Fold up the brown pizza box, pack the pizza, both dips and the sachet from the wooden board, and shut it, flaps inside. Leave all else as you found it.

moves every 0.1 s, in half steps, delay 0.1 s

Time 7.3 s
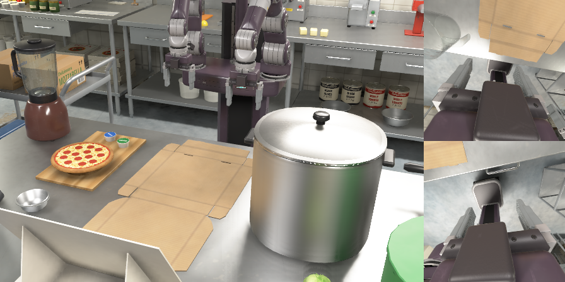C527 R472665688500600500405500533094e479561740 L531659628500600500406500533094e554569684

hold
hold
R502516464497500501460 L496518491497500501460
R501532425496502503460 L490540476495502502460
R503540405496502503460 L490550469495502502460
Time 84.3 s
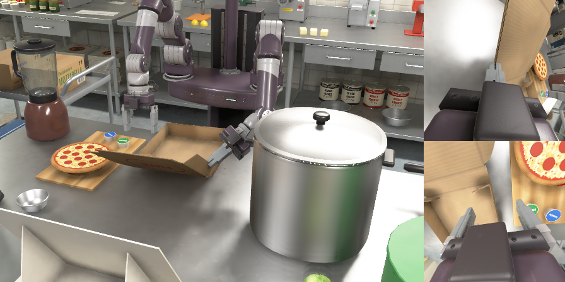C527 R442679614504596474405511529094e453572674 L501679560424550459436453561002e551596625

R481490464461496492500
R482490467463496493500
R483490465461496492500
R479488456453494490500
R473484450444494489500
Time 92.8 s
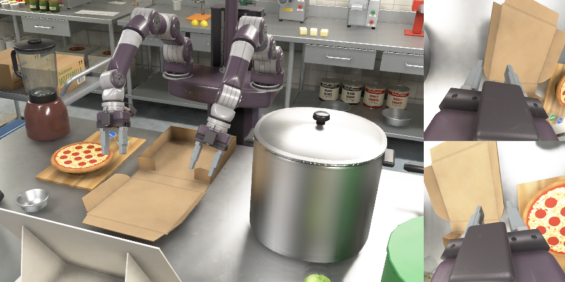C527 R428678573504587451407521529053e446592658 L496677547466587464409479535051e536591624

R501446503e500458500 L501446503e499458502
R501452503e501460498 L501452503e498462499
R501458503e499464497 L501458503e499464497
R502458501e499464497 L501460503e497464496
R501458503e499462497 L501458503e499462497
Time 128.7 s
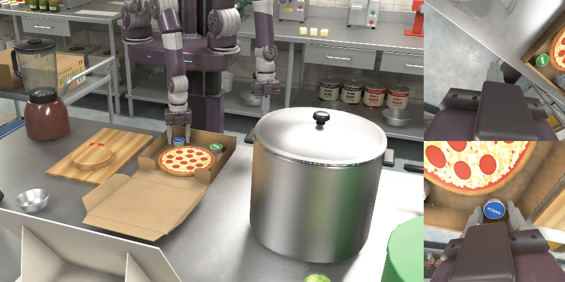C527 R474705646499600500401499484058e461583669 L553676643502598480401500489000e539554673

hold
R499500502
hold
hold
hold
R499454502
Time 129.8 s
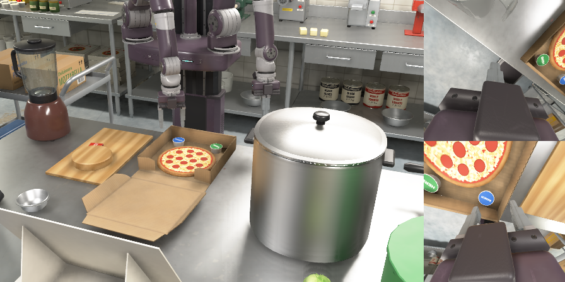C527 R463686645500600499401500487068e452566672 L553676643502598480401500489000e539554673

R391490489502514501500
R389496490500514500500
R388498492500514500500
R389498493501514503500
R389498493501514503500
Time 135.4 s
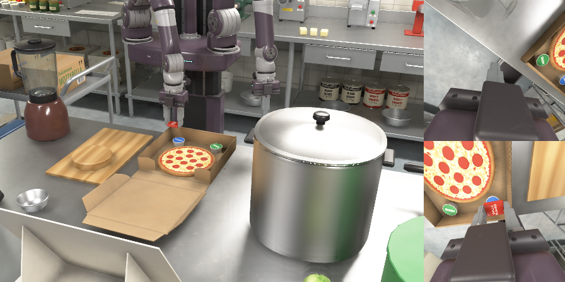C527 R473684641499600500405499531041e455567673 L553676643502598480401500489000e539554673

R595526510499506497500
R580548508499506497500
R552570506
R525582505
R507578504
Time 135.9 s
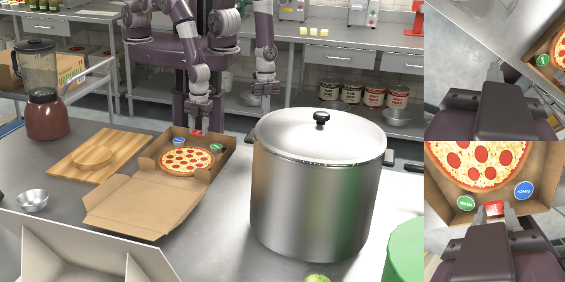C527 R493696643499600501406499535041e469579675 L553676643502598480401500489000e538554673

R500562504498502499523
R498534503
hold
R499500502
hold
hold
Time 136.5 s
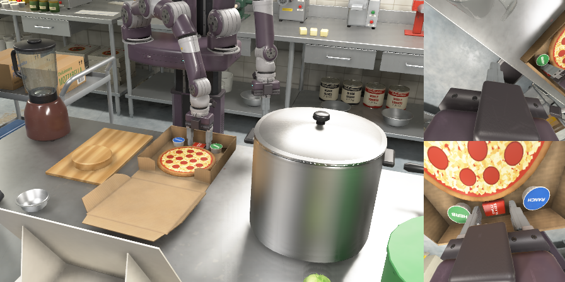C527 R494707643500600500407500536064e471591673 L553676643502598480401500489000e539554673

hold
R499456502
R497418501
R481412496
R460432489499500502470
R435454477
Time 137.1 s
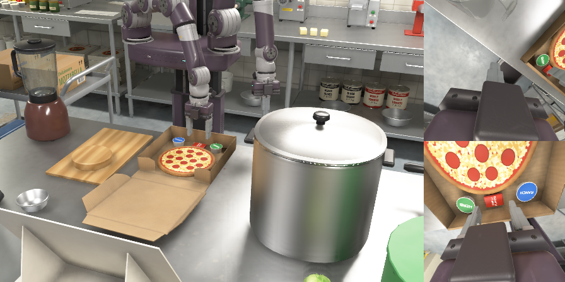C527 R493694642500600499407500536064e469580675 L553676643502598480401500489000e539554673

R414474470497500501500
R404488467496500503500
R402494466496500503500
R404500467496500503500
R406508468495500504500
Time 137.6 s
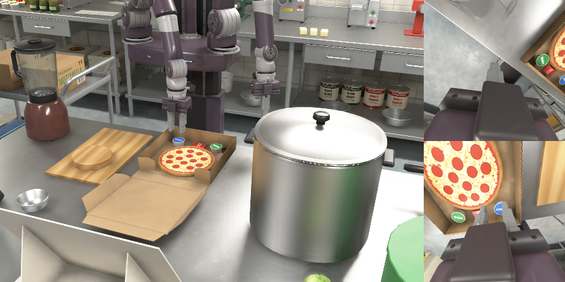C527 R471688634499600497407500536034e455572670 L553676643502598480401500489000e539554673

R419524473495500504500
R437538481496500503500
R464554491
R487560499
R497540501
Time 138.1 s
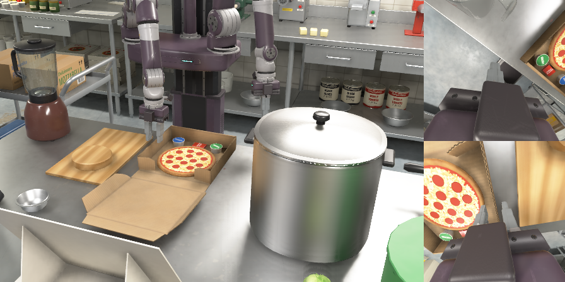C527 R453696627498600495407500536034e445578664 L553676643502598480401500489000e539554673

R499514502
hold
R498498503498500499466
R499498502
hold
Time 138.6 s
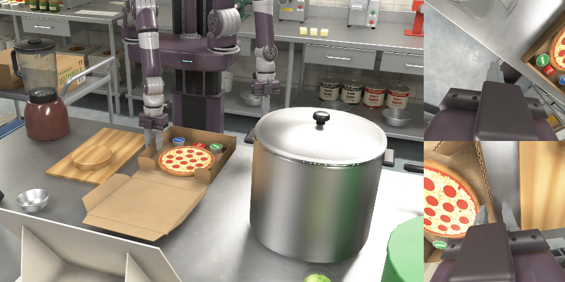C527 R453701627497600494407500536033e445583663 L553676643502598480401500489000e539554673

hold
hold
hold
R484500512
R470500520
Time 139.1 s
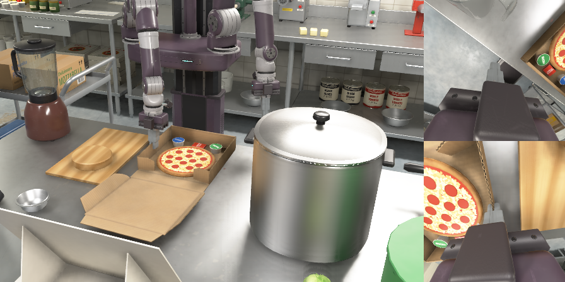C527 R453701627498600494406500535002e445583663 L553676643502598480401500489000e539554673

R460500526
R461500524502500501530
R477500517
R491502509
hold
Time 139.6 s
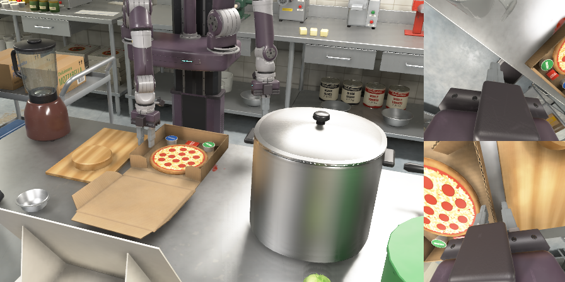C527 R445701632498600494407500536032e440580663 L553676643502598480401500489000e539554673

hold
hold
hold
R495456502 L465488476496502503500
R488416493497500501468 L434478447494506506500
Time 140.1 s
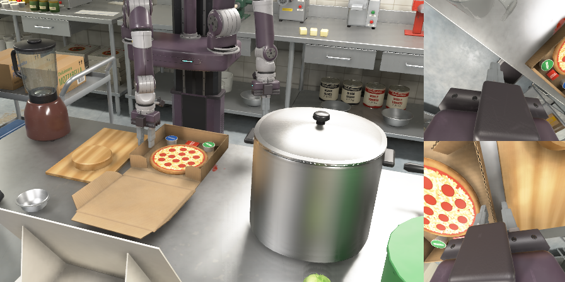C527 R445698632498600494407500536032e440578664 L551675641501598479401499490000e537554672

R471408479493502501500 L420472434494506506500
R454422467489504499500 L420472434492506507500
R438432456486506497500 L418474433492508507500
R430440449483508497500 L420474434492508507500
R426446445482508499500 L420472434492506509500
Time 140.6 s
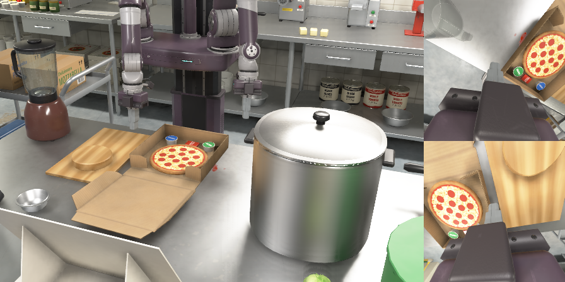C527 R434679624499599485408505539000e432565669 L531670625495597474400494496000e528550666

R426448445482506499500 L420472434492506509500
R425448446482506499500e455478502 L419472432492508507500e478494486
R425448446482508499500 L419472432492508507500
R423448445482508499500 L418470433491506509500
R423448445480508498500 L418472433491506509500
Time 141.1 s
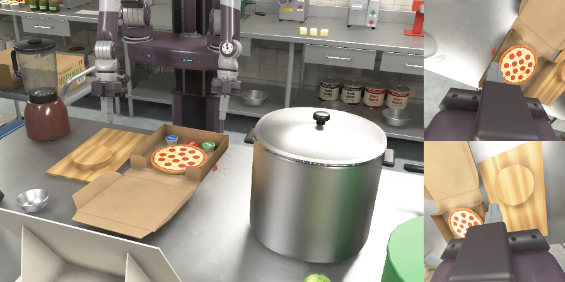C527 R412665607499595468411514544000e418558671 L508662605487594469401487503000e515547657

R424446444480508498500 L419470432491508509500
R425448446482508499500 L419470432492508509500
R425448446482506499500 L417470431492506509500
R426448445480506498500 L417470431491506509500
R426448447480508498500 L417470431491508509500
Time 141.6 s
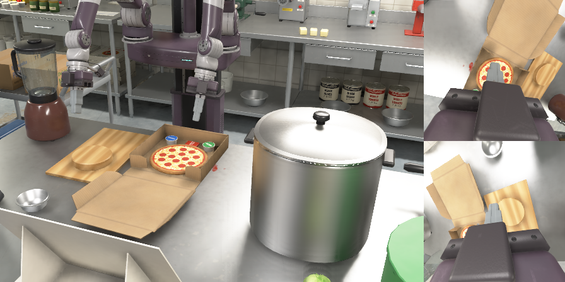C527 R392651591498588453414523546000e408558672 L486656588478591464402481510000e506548650

R431448452482508499500 L416470432491508509500
R457468471489504499500 L418470433492506507500
R484488491 L419468432491506509500
R500496500497500501500 L419470432492506509500
L418470433492508509500
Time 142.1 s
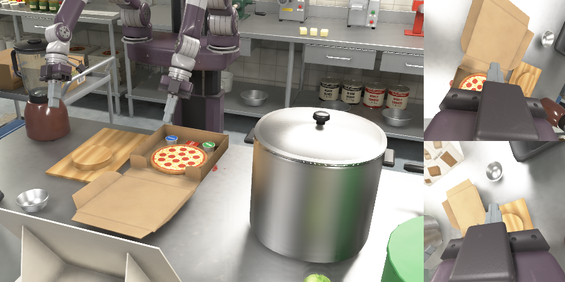C527 R382644584497584445416528547000e403560672 L464648570471587460405476517000e497554644

L420470434491508509500
L424472439492506507500
L453482462494504506500
L483492486
hold
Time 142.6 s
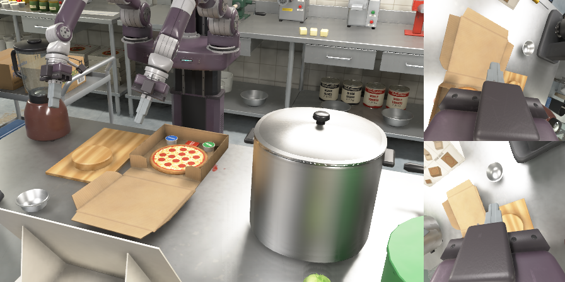C527 R382644584497584445416528547000e403560672 L450644558465584459407472522000e491562639

hold
hold
hold
R502500501
L502498501
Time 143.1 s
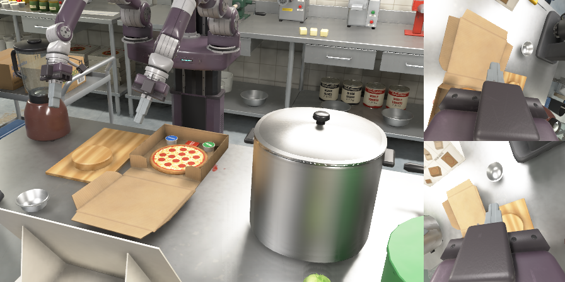C527 R382644584497584445416528547000e403560672 L450644558465583458407472523000e491562639

hold
hold
hold
B500504500
B501515499
B501530499
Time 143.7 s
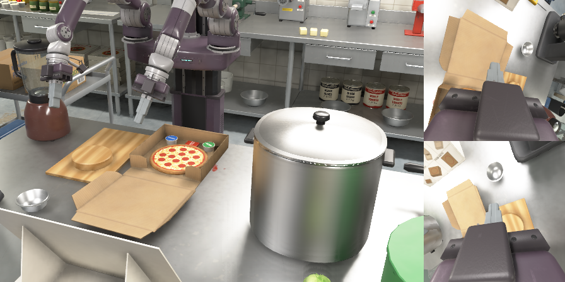C527 R383644584497584445416528547000e404560672 L450644557465583458407472523000e492562639

B501543498
B502553498
B503557498
B502554498
B501546498
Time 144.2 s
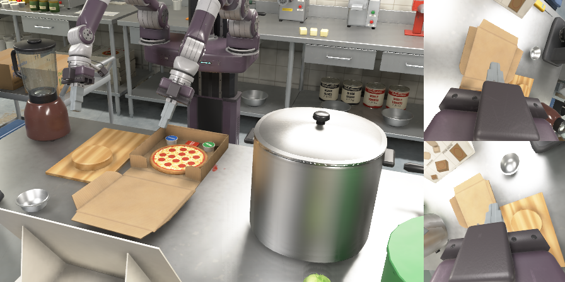C527 R404644576497584445416528547000e425560664 L472644549464583458407472523000e513562630

B501535499
B501520499
hold
hold
hold
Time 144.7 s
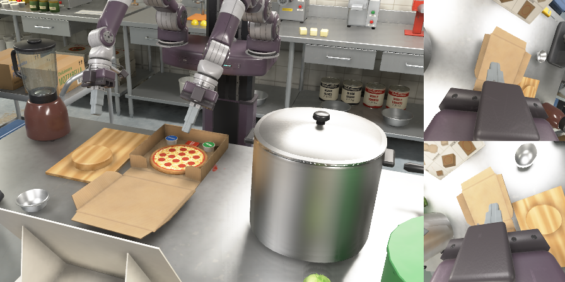C527 R418644571496584445417528548000e439560659 L485644543464583458407472524000e526562625

hold
hold
hold
hold
hold
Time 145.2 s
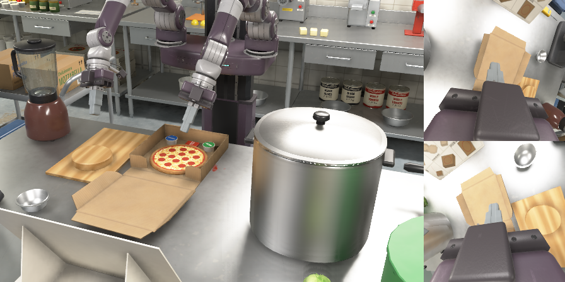C527 R417644571496584445417528548000e439560659 L484644543464583458407472524000e527562625

hold
R501502503 L501500503
R501510503e499516497 L503510504e499518497
R501524503e499530497 L503524502e499532497
R501536503e499544497 L501538503e499544497
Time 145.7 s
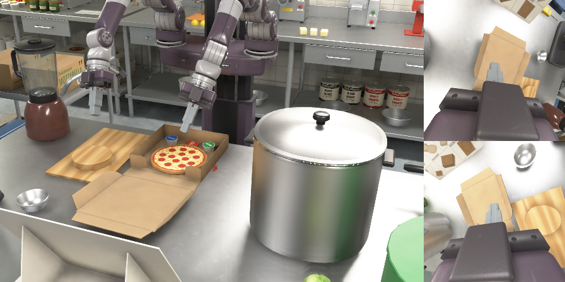C527 R417646571497584445417528548000e439563659 L484646544464583458407472524000e527565625

R502546501e499550497 L499546502e497550496
R501554503e498554495 L501554503e498554495
R501546503e497550496 L501548503e498550495
R501540503e499546497 L503542504e499546497
R501538503e499544497 L503538504e499546497
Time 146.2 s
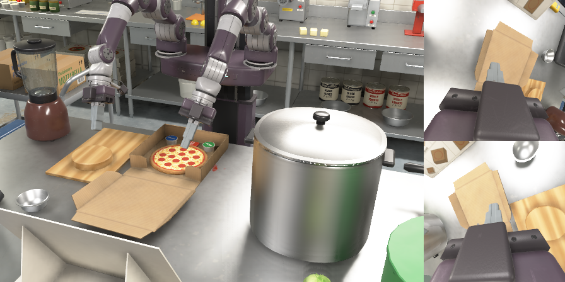C527 R417659571497584445417528548000e439575659 L484659543464583458407472524000e526577624

R503540504e499546497 L501538503e499546497
R501538503e499544497 L501538503e499546497
R501536503e499544497 L501538503e499546497
R501540503e499546497 L502538501e499546497
R501538503e499546497 L501538503e499546497
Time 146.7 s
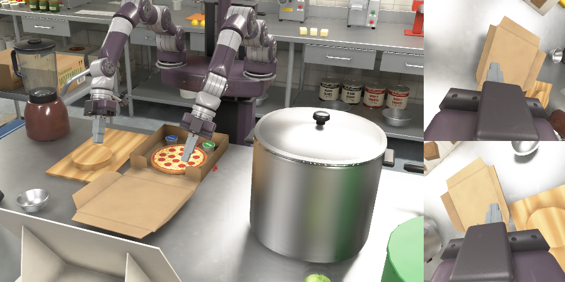C527 R417669571497584445417528548000e439584658 L484668544464583458407472524000e526586624

R501540503e499548497 L501542503e499548497
R501538503e498546499 L501540503e498546499
R501528503e500540500 L501528503e500540500
R501516503e500526500 L501512503e502526501
R501504503
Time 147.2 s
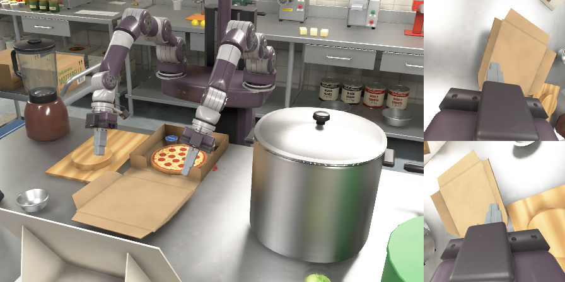C527 R417680571497584445417528548000e439596659 L484679544464583458407472524000e527598625

hold
hold
hold
L502500501
R495508497 L503510495
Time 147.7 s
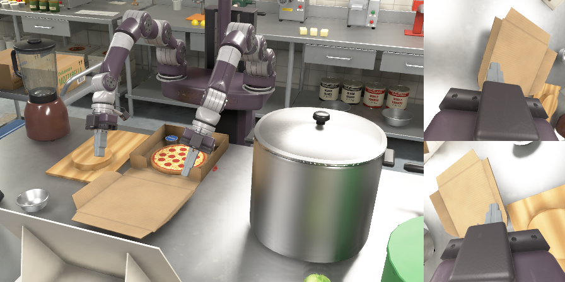C527 R417680571497584445417528548000e439596659 L484679544464583458407472524000e527598625

R485526487497498501500 L508526482497500501500
R477538480496498500500 L510542469496500503500
R473544478494498499500 L511546465495500504500
R473542478493498501500 L510544466495500504500
R475542479493498501500 L510542469
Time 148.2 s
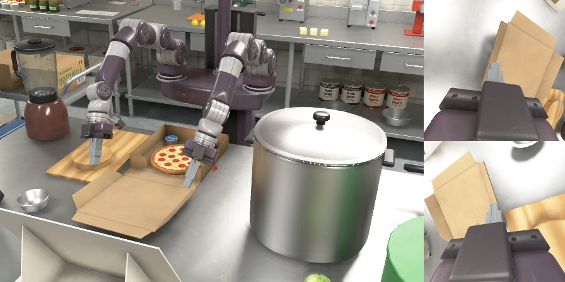C527 R412689566498582443416529546000e434606655 L486688536462582457408470524000e528609619

R475542479493498501500 L510542469496500503500
R473542478 L510542469495500504500
R484534480493496496500 L502538476498504508500
R505522480491490488500 L485524489501508514500
R526506482491488483500 L470506504504512518500
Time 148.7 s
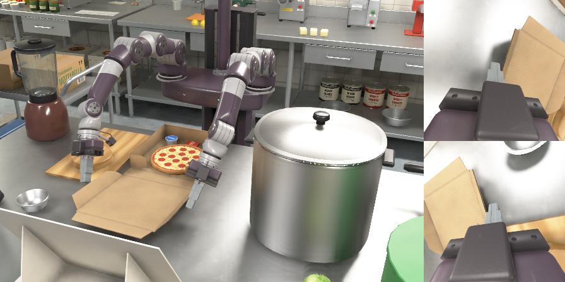C527 R406699560500580440415532542000e430619652 L487699529459580456409468526000e529622614

R542492482492488486500 L456492517505512516500
R539488488494492490500 L461488520503508511500
R525494496497496494500 L478494515502504505500
hold
hold
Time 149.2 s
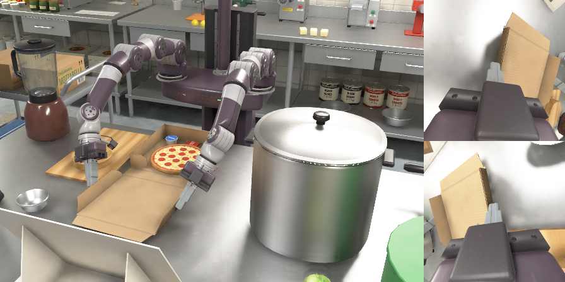C527 R413699556513576436416543534000e430623651 L480698530448576461415457532000e529626614

L497498505
hold
hold
R508456511502498497500 L501458514503502502500
R513416521506498494500 L504416525508502502500
R519396536505496491500 L510396540510504503500
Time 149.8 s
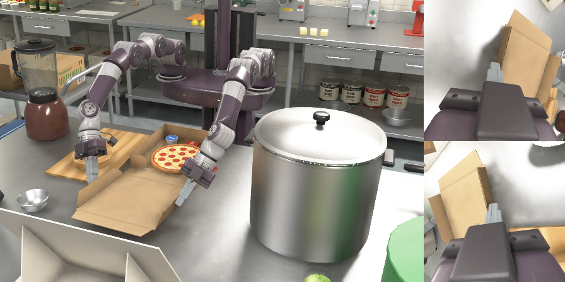C527 R414693557514576437416543534000e430621651 L480693531447576463416457531000e529624614

R524404548506496490500 L512404552511506504500
R526410556507494488500 L516410562513506505500
R530418561508494486500 L519418568516506504500
R534426570508494486500 L522426574517506503500
R538434579511494485500 L525434583519506504500
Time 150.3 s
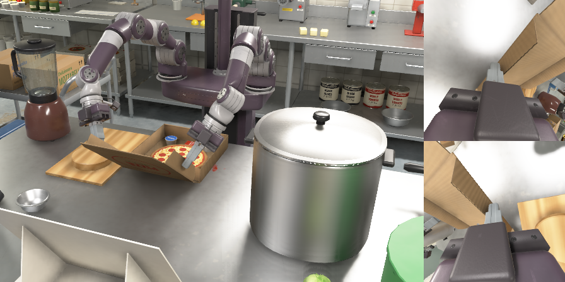C527 R421668573525578443420550533000e433594663 L486668548443578475418451530000e535595624

R541446587511496485500 L526448593516504504500
R545460592510496487500 L529462599514504503500
R546480597510496490500 L531482604516504500500
R548496598512496491500 L532496607517504498500
R547506600515498490500 L533508608518502496500
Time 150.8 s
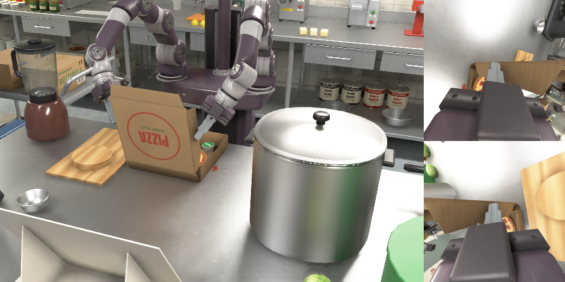C527 R430660595533580449423554535000e437580676 L493660570442580484420446526000e539581636

R547512600516500493500 L533514608516502495500
R548518598515500494500 L532520607516502495500
R546524594513498493500 L532526603516502495500
R538528579514498492500 L526532585515502494500
R530532561513498493500 L519534568515502494500
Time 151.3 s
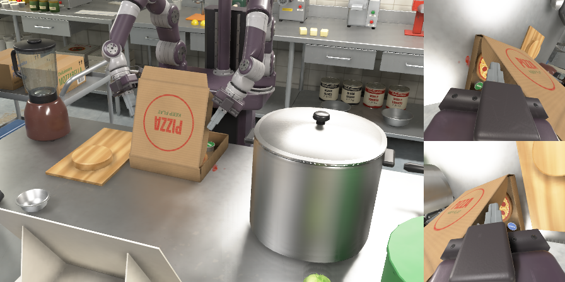C527 R440665620537583458426553541000e443571689 L503665595445583494418447520000e544571648

R524536550513500493500 L516538557515502494500
R524540548516500493500 L515542554516500495500
R525544546517500491500 L515546552516500495500
R522546542518500492500 L513548546519500495500
R518552538518500492500 L510554540519500495500
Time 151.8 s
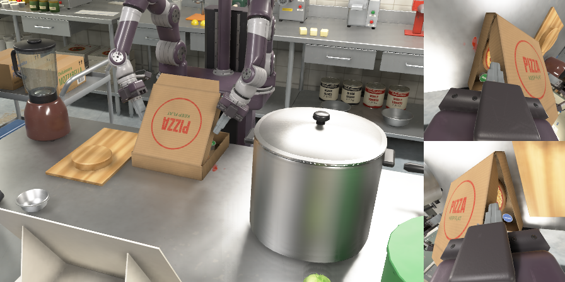C527 R446676632541586469429552547000e443572689 L507675608449586505415449513000e544572648

R515556531517500491500 L508558534517500494500
R511558525516500493500 L507560529517502494500
R510554519515500494500 L505556524515502494500
R507534513 L505536516509500496500
L501514510
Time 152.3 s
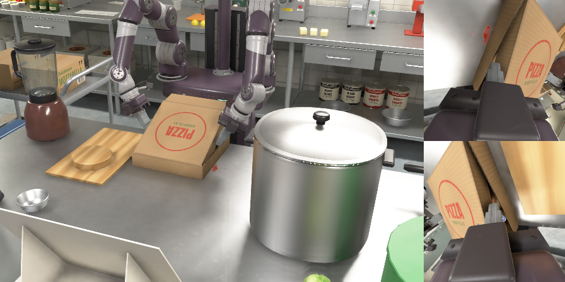C527 R448690638546587481431548554000e438580681 L510690614453587517413452507000e543579639

hold
R505498503501500498500
L499500506502500501500
hold
hold
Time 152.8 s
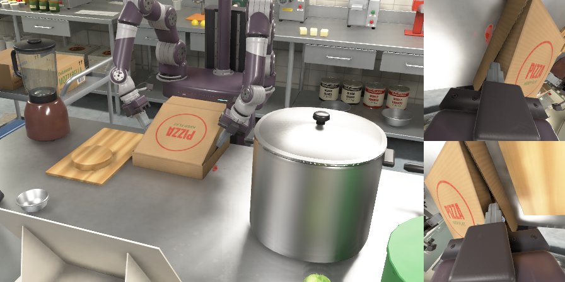C527 R448691639546587482431548554000e438581680 L510690614453587518413452506000e543580638

R494498478 L490500481
R486498455 L482500458
R483500445 L477502446
R481500448 L484502447
R467496477 L511498460
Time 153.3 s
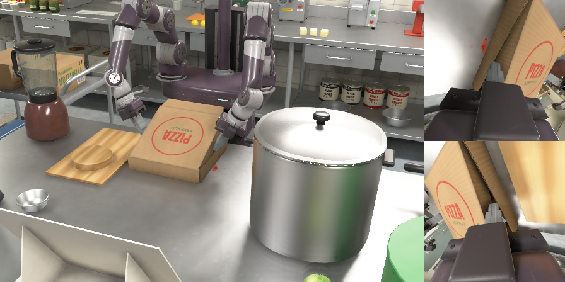C527 R445691630546587483431548554000e436584676 L507690606454587519412452506000e541583634

R455486507 L539488476
R463448516 L539452488
R481418510 L521420496
R494438506 L507438499
R498478503 L502476501
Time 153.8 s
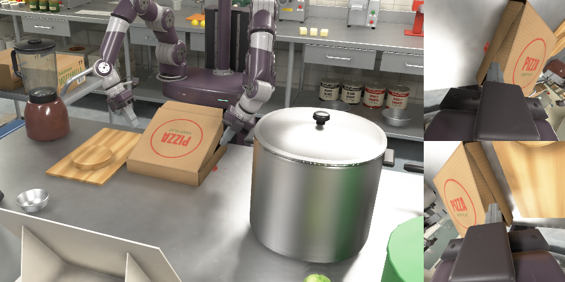C527 R437679630546587481431548554000e435579681 L513679601453587518413452506000e545579637

hold
hold
hold
hold
R503496504 L502496505
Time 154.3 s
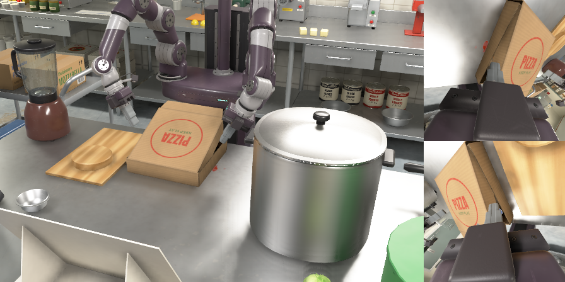C527 R437679630547587482431548554000e435579681 L513679600454587518413452506000e545579637

R503496504 L503496504
hold
L501498503
hold
hold
R521474512495476509500 L468494491490502494500
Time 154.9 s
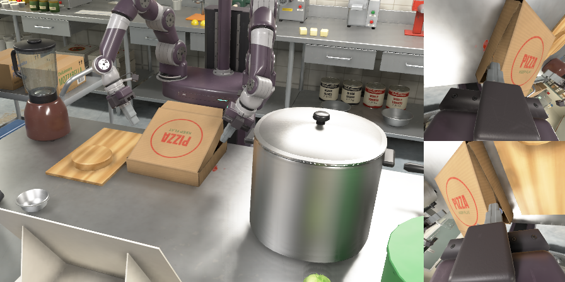C527 R437679630547587482431548554000e435579681 L513678601454587518413452506000e546579638

R542452523491452516500 L436488483480506487500
R549442527489442519500 L421482481475508484500
R549444527490442517500 L420482478475508484500
R549454527490442517500 L420490478475506484500
R548464525490440517500 L423500478477506485500
